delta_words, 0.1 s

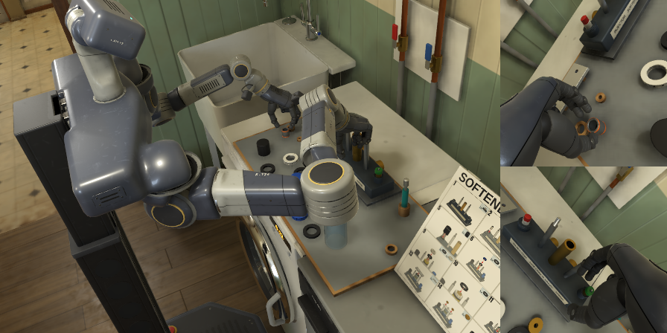R 142 820 1006, 1 100 0, 76 0 64, 43, tips 15 18 124, 24 76 125, 6 76 125, -10 39 64, -22 39 58. L -25 929 1303, 0 100 0, -99 0 14, 30, tips 15 -24 125, 23 -69 126, 7 -70 126, -10 -41 66, -21 -39 60. Base. Camera 1839, -9 64 76, 99 15 0

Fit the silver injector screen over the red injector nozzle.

R left 47 down 26 away 11 cw 4 open 1t500500500i500500500m500500500r500501501l500500502 L right 0 open 1t500500500i500500500m500500500r500500500l500500499 B500500500
